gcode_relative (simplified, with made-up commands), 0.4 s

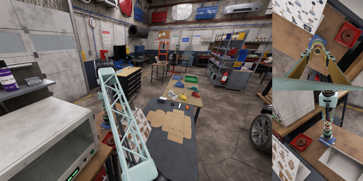R 765 -677 251, 0 0 -100, -39 92 0, 35. Camera 16 126 989, 36 -83 -43, -92 -40 0

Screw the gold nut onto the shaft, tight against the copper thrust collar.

G91 G1 X-0.1 Y-0.1 Z0.0 A0.0 B0.1 C-35.7 S22.1
